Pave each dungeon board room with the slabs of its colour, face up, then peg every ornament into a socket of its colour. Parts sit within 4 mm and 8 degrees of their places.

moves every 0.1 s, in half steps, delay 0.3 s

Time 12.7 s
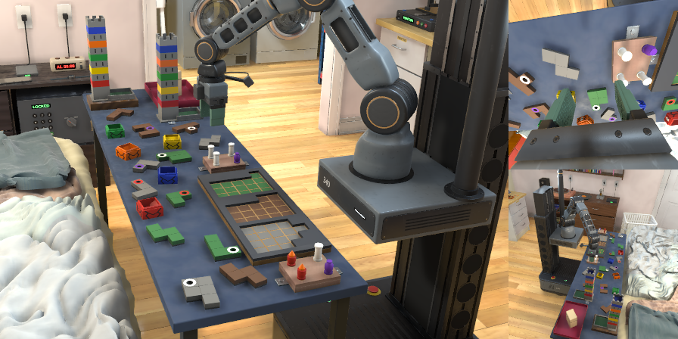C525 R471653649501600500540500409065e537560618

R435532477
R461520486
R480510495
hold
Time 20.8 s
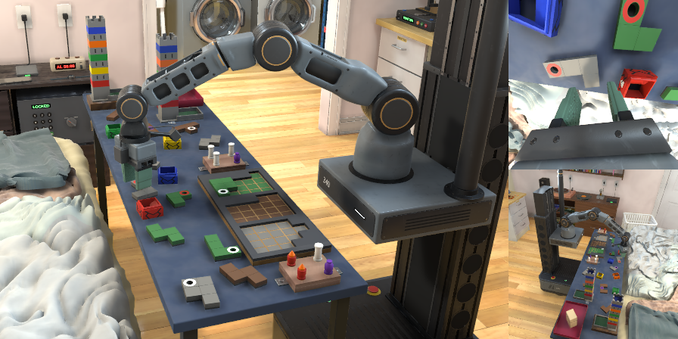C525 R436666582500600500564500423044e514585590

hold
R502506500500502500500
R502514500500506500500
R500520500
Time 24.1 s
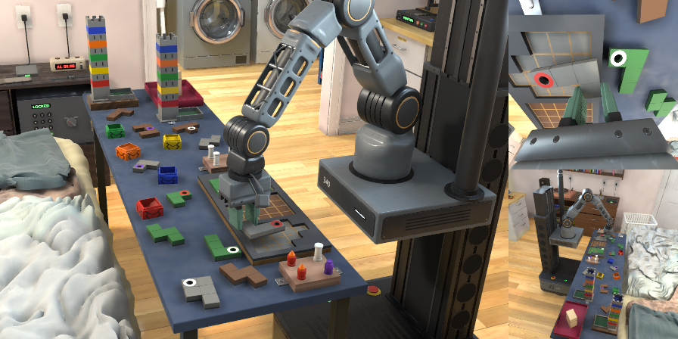C525 R504667534500600501409500458026e549555569

R500500498500500500500
R500500500
hold
hold
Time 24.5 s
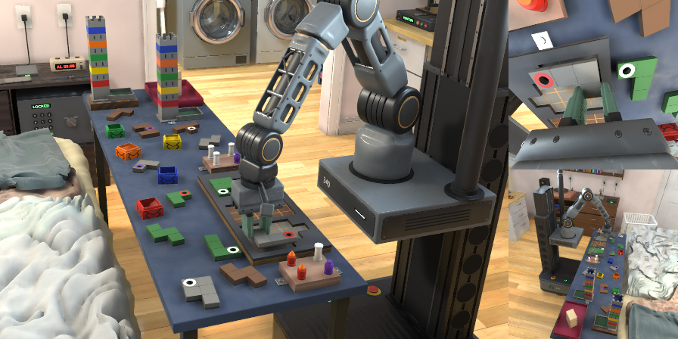C525 R506668532500600500406500466026e550555568

hold
R498504500
R498510500
R498514500
R500516500
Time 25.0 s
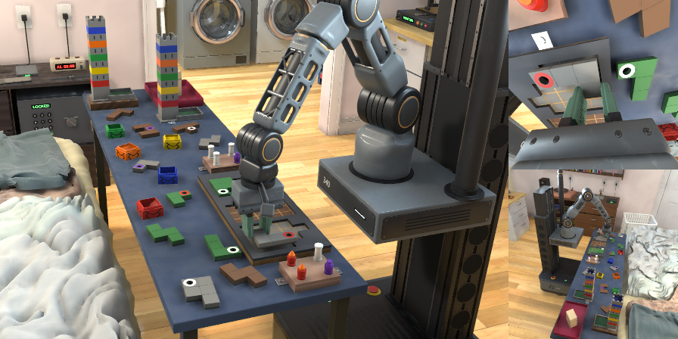C525 R506668532500600500406500466026e549555568

R500514500
R500510500
hold
hold
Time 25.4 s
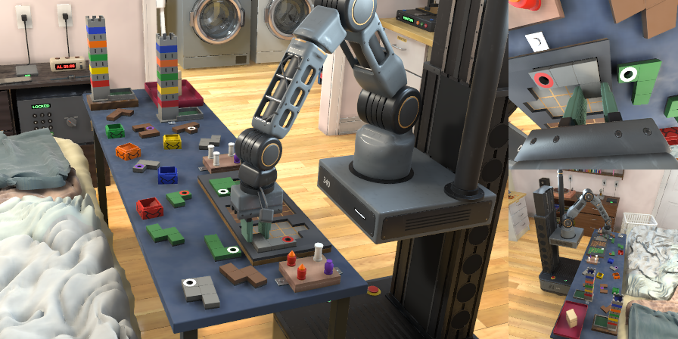C525 R506671532500600500406500466026e548557566

hold
R500502502500500500510
R500502502500500500507
hold
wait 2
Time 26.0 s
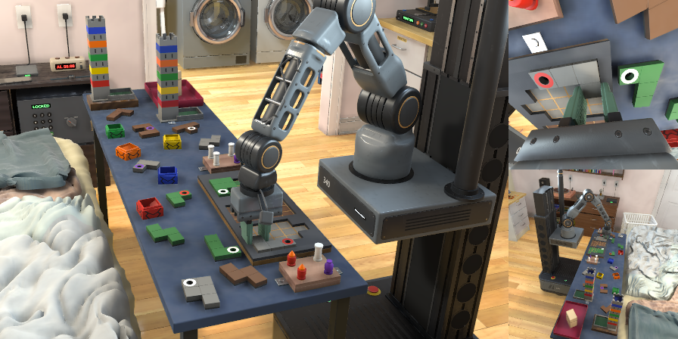C525 R506672532500600500406500466026e548557566

hold
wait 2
R500486500
R500472498
R496470494
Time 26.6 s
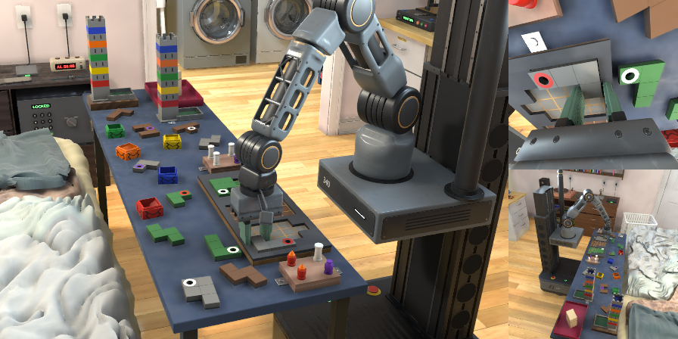C525 R506672532500600500406500466033e547557566

R491480488500502500539
R479490471
R466498450500502500500
R450502425500504500500
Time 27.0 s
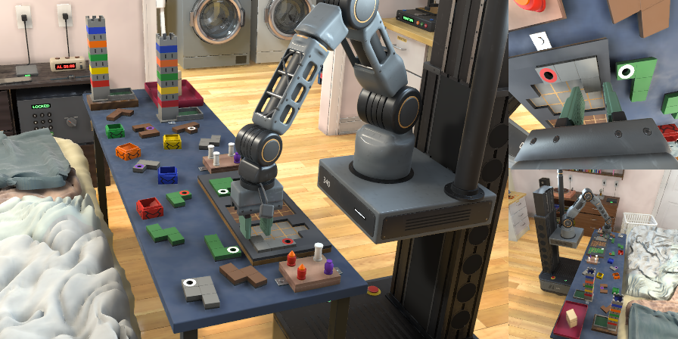C525 R506667531500600500406500466033e549555568

R437502407500506500500
R431504398500506500500
R429506398498506500500
R436512409
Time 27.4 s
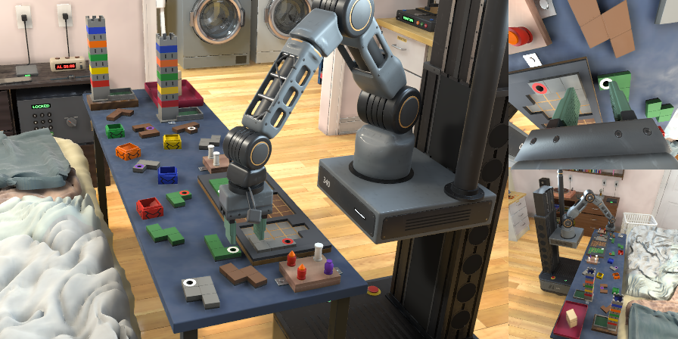C525 R497667519500600500405500469058e544563560

R448514425498504502500
R465512448
R478508469500502500500
R491504486
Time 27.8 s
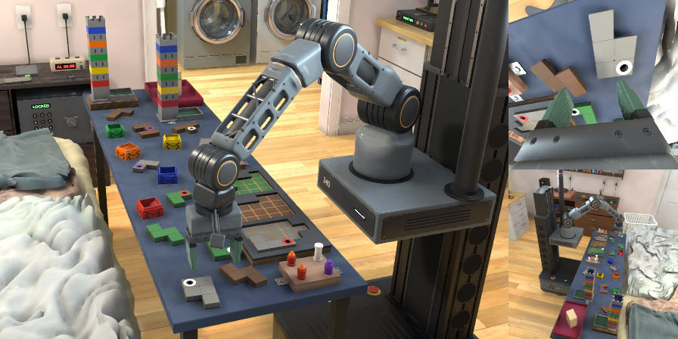C525 R483668499500600500404500472072e536580549

hold
R500500500
hold
hold
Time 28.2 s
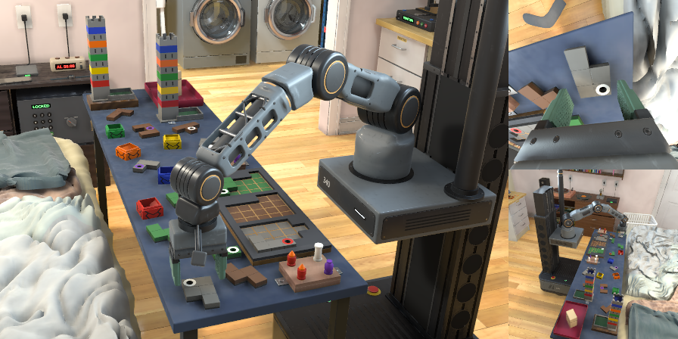C525 R479670493500600500404500473072e534586547

hold
R498506500500502502500
R498512502
R500518502500502500500
R500518500500502500473
R498514500
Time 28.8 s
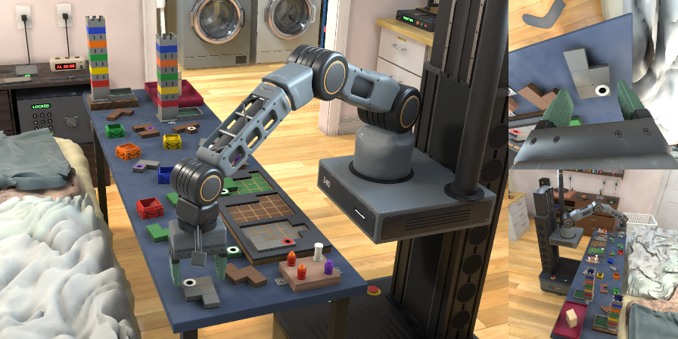C525 R479671493499600500403499474072e534586547

R500510500
R500506500
hold
hold
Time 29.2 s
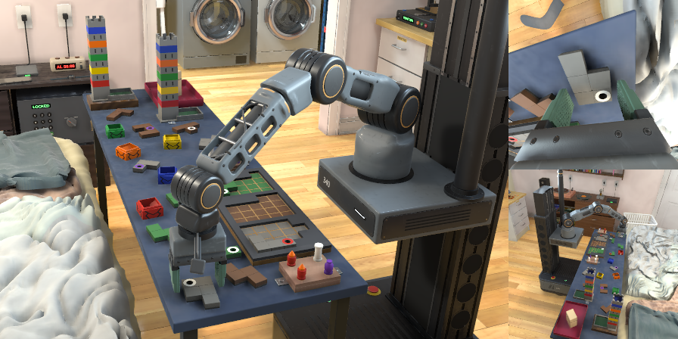C525 R478674493499600500403499475072e533588546

hold
hold
hold
R500486502
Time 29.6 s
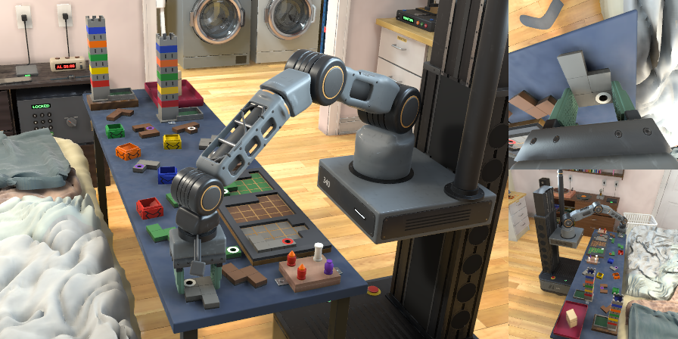C525 R479675493499600500403499475055e533588546

R504470508
R513454525500498500500
R522448541
R535462566500496498500
R548482587500496498500
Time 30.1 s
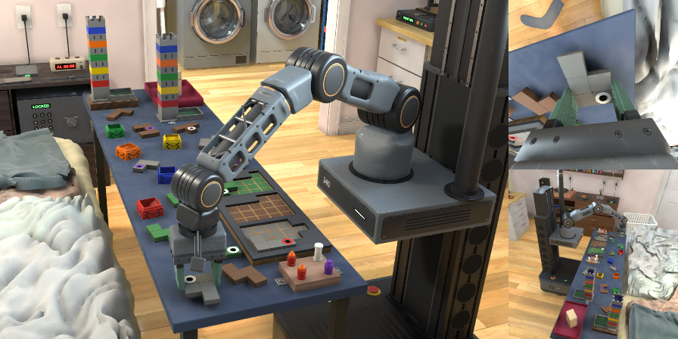C525 R479671494499600500403499475055e535583548

R557496603500496500500
R561498609500494500500
R561502611500494498500
R559504609502496498500
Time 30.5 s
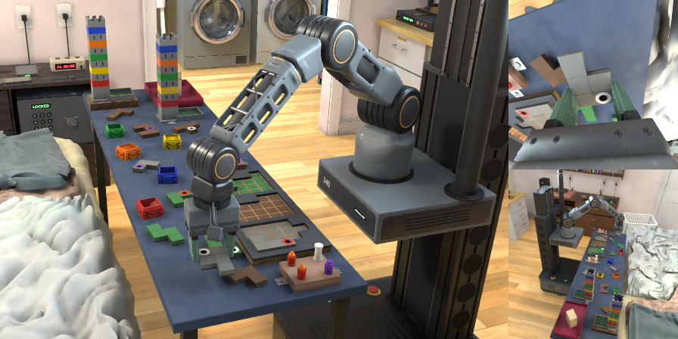C525 R488664509500600499404499472055e541566558

R553510597502496500500
R542512578500496500500
R527512553
R516508531502498498500
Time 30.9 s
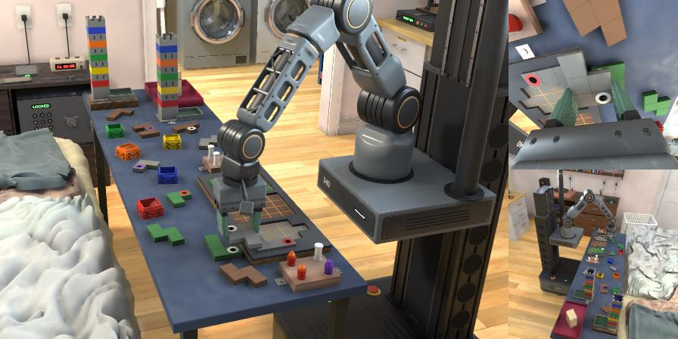C525 R500665532500600499405499469055e549555570

R509504514
hold
hold
hold
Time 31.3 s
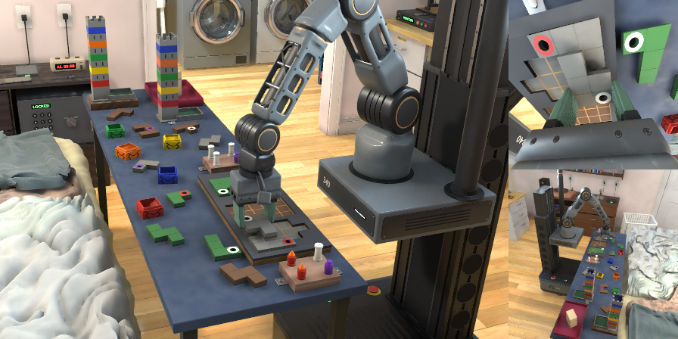C525 R506667542500600500406500467055e550552573

hold
R498504500
R498508500
R498512500
R500512500
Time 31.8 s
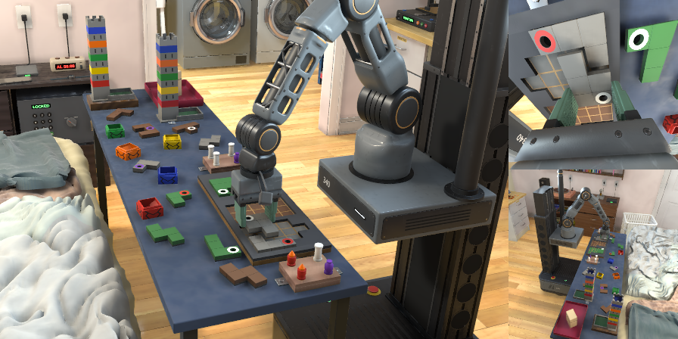C525 R506668543500600500406500467055e550553573

R500514500
R500514500
R500510500
R500508500
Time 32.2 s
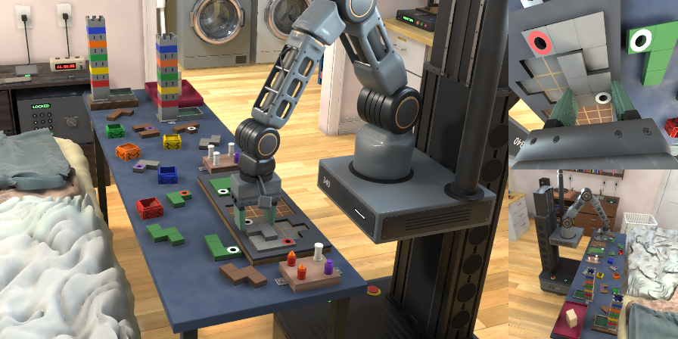C525 R506670543500600500406500467055e549554572

hold
hold
hold
R500502500500500500510
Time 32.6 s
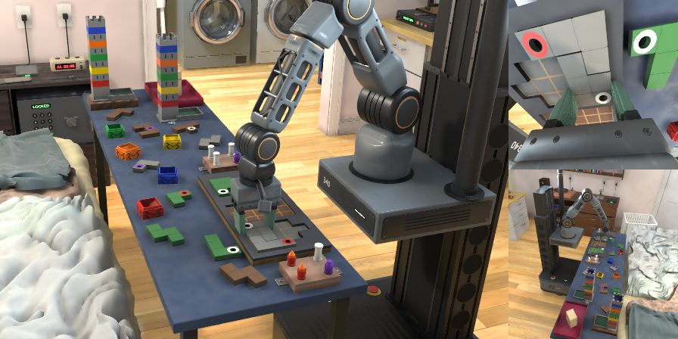C525 R506672543500600500406500467055e548555571

R500502500500500500507
hold
hold
hold
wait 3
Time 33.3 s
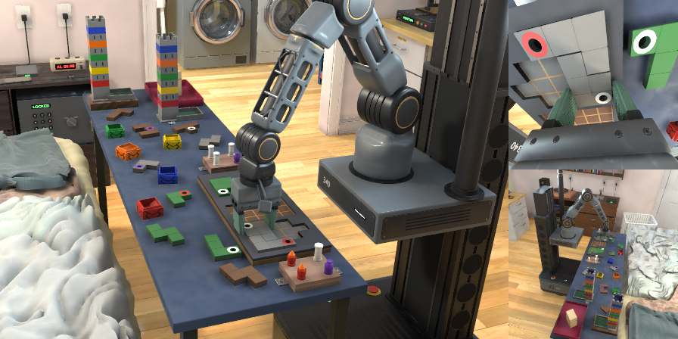C525 R506672543500600500406500467062e548555571

R500486500
R500474500
R494476496
R482486491500500500481
R459496480500502500500
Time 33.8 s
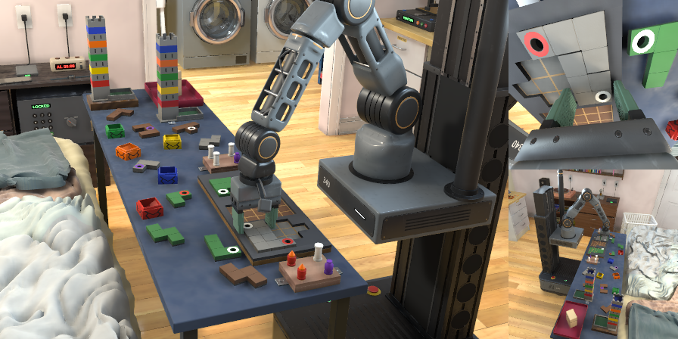C525 R506669543500600500406500467062e549553572

R437500471
R422506462500502500500
R420510462
R437512471
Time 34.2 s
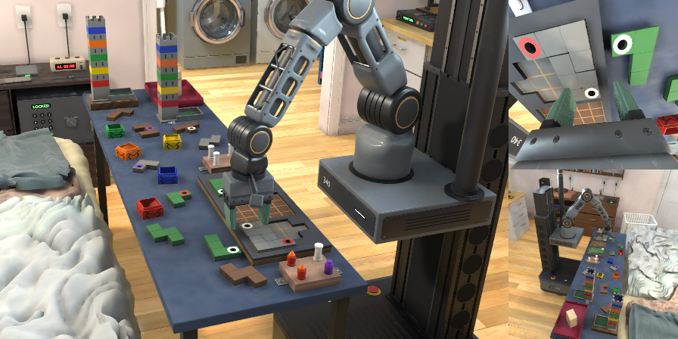C525 R498668539500600500405500467062e546556571

R461508482
R482504491
hold
hold
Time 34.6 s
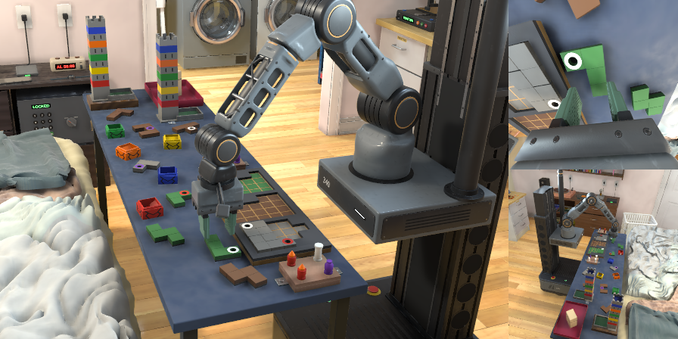C525 R485670532500600500405500468043e538564566

hold
hold
R500506500
R502512500
R500516500
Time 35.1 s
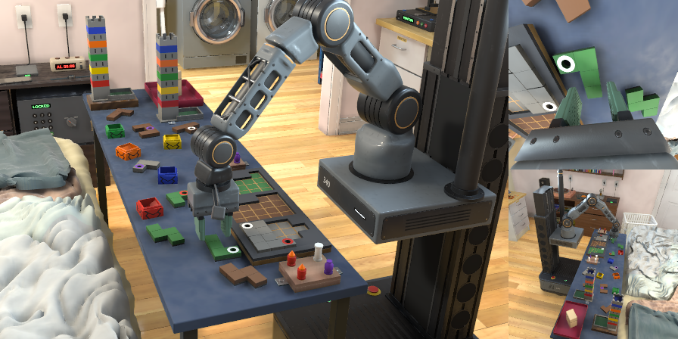C525 R484670532500600500405500468043e537564566

R500518500500500500473
R500516500
R500512500
R500506500
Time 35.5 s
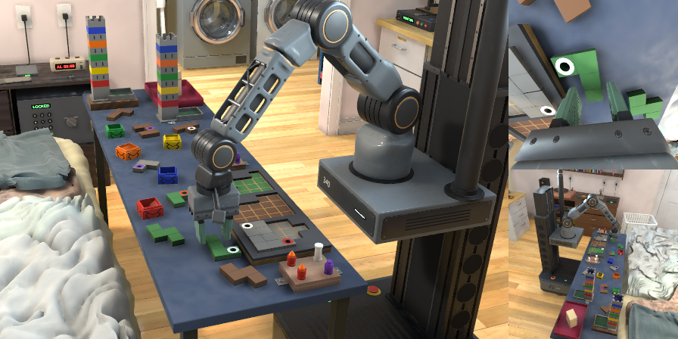C525 R484673532500600500405500468043e536566565

hold
hold
hold
hold
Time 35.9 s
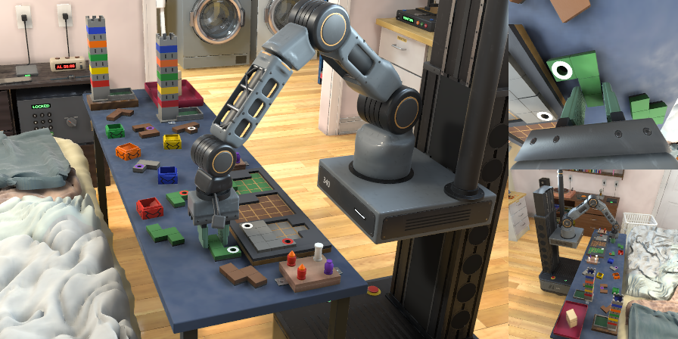C525 R484675532500600500405500468027e535567565

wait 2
R500482500
R500466502
R503452514500492500500
R506452530500480500500
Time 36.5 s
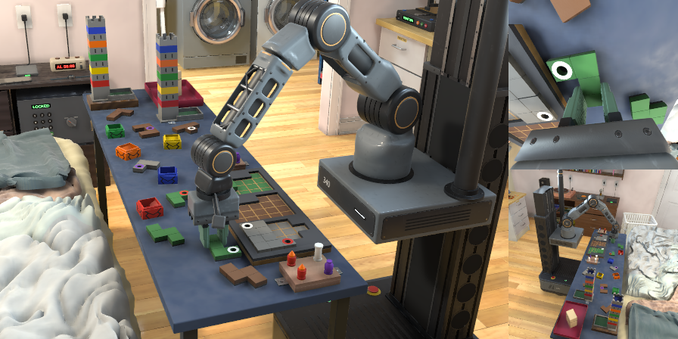C525 R484674532500600500405500468026e536566565

R511466559500462500500
R516486585500446500500
R522498611500430500500
R526500627500418500500
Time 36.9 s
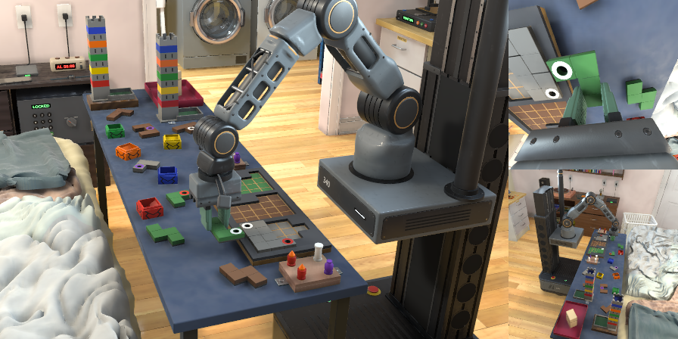C525 R485664539499600500411499454026e541559571

R527500634502412500500
R527500636502412500500
R527502638502412500500
R525504635502412500500
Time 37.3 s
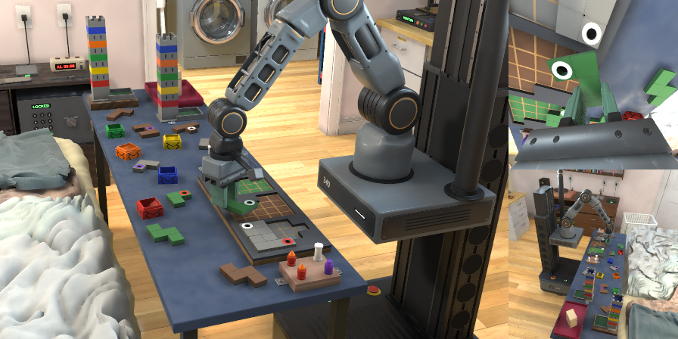C525 R491664564499600499450499413026e545552583

R522510619502422500500
R519514597502436500500
R513512569502454500500
R508508542502472500500
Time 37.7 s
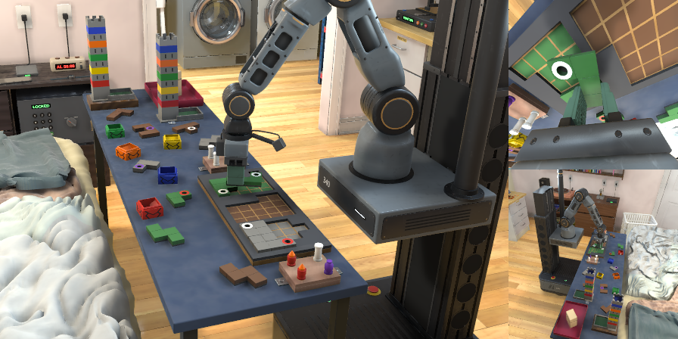C525 R496665592499600499510499401026e549549595

R503504520502488498500
hold
hold
hold
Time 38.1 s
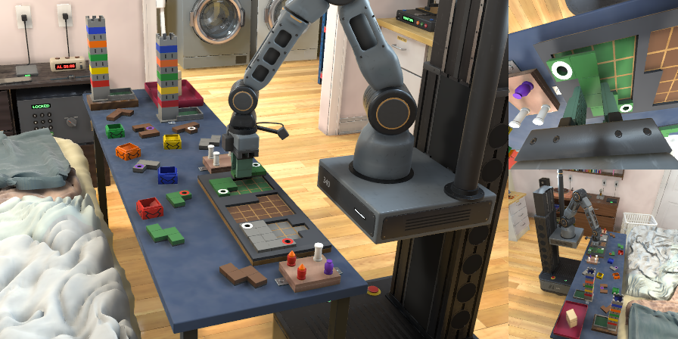C525 R499667602499600500533500406026e549549599

hold
R500504500
R500510500
R500512500
R500512500
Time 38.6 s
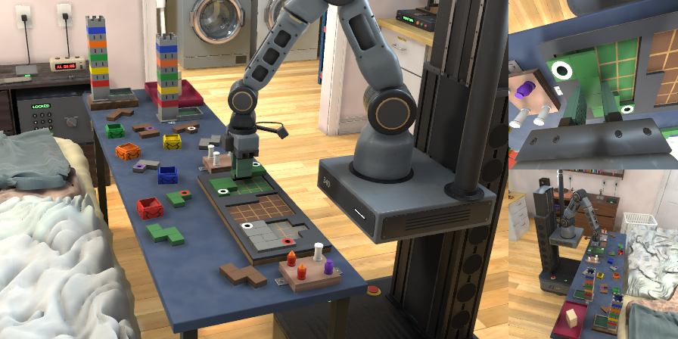C525 R498668602500600500533500406026e548549599

R500512500
R500514500
R500512500
R500508500
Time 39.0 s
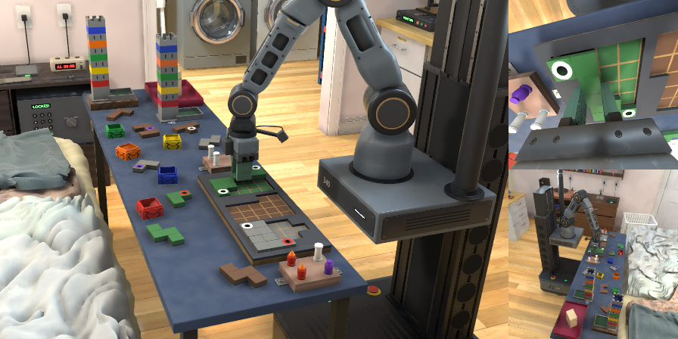C525 R498670602500600500533500406026e546551599

hold
R500502500
hold
hold
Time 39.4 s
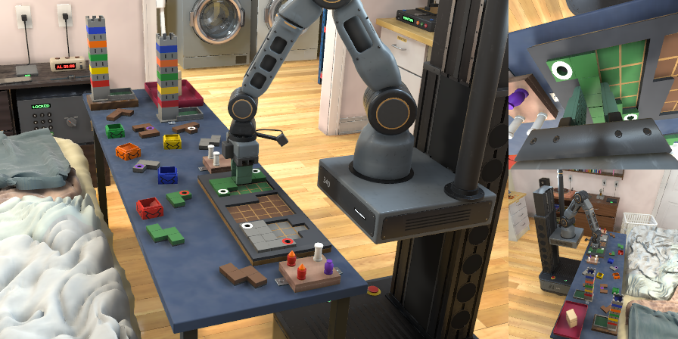C525 R498672602499600500533500406026e545551599

R500502500500500500510
R500502500500500500507
hold
hold
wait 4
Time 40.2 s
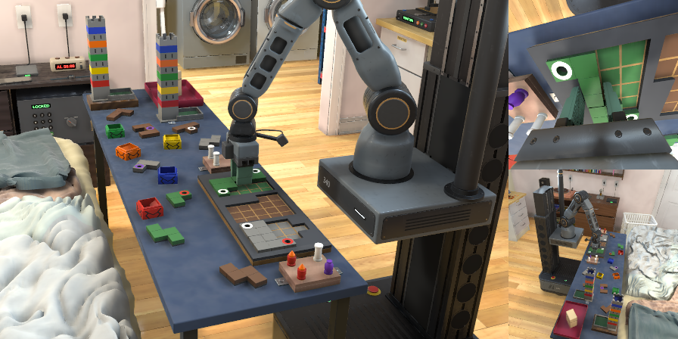C525 R498672602500600500533500406033e544551599

R500490500
R500480500
R500474500
R500476500
R500486500
hold
R500500500
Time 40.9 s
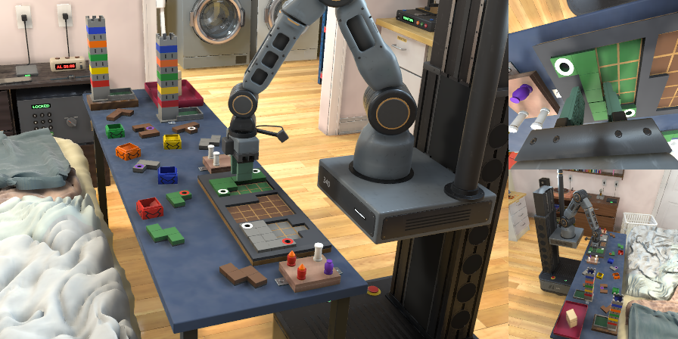C525 R498668602500600500533500406033e548549599

hold
R500498500
R500490500
R500480500
R500476500
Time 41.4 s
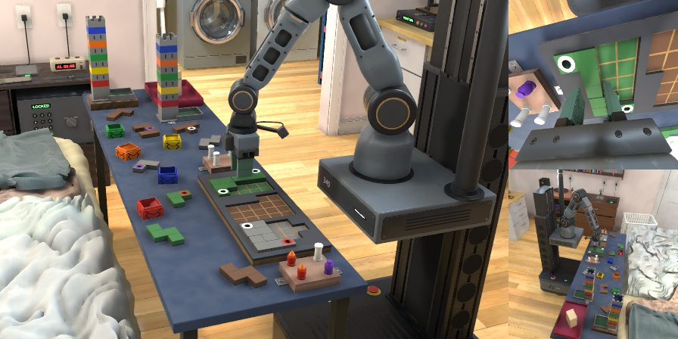C525 R499667602500600500533500406033e549549599

R500478500
hold
R500496500
hold
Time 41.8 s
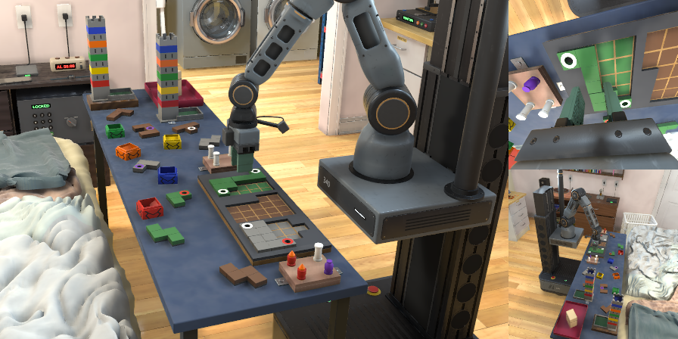C525 R499662602500600500533500406033e552547599

hold
B500500502
B499500506
B498500513
B497500520
B496500526
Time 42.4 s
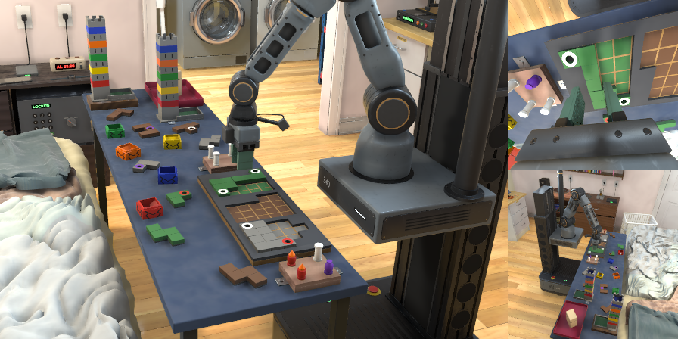C525 R499662602500600500533500406033e553547599

R500500498 B496500532
B495500538
R498500498500498500500 B494500544
B492500548
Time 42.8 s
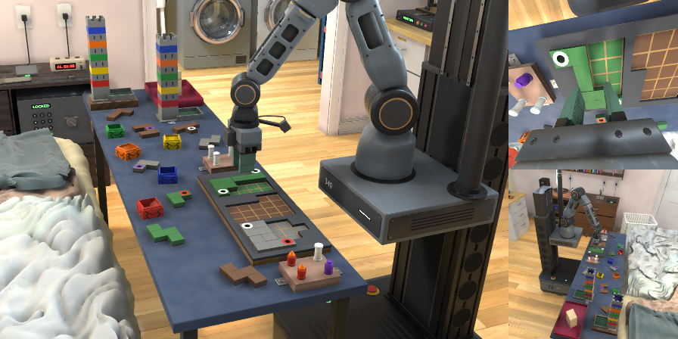C525 R500662597500600500539500408033e555547596

B491500554
B491500559
B491499564
B490499568
